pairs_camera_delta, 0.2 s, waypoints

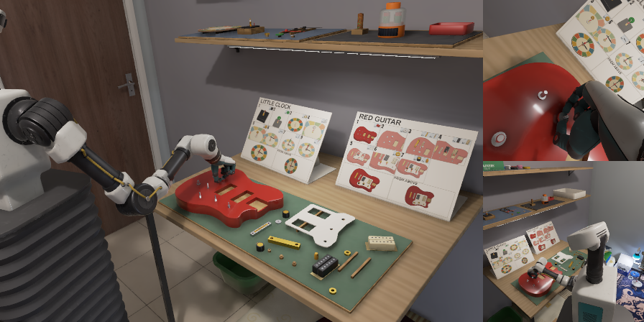R -74 79 1468, 8 91 41, 53 -38 75, 6, tips 18 32 107, 18 61 108, 6 45 63, -10 42 56, -22 42 51. Base. Camera 1504, -8 -91 -41

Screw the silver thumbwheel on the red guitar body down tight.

position x=-1 y=+2 z=+0 rotation rx=+4.1 ry=+48.3 rz=+21.9 grip=-6 thumb thumb_x=+1 thumb_y=+7 thumb_z=-4 index index_x=+1 index_y=-9 index_z=-4 middle middle_x=+0 middle_y=+0 middle_z=+0 ring ring_x=+0 ring_y=-1 ring_z=+1 little little_x=+1 little_y=+0 little_z=+0 | base forward=+0 left=+0 turn_left=+0.0
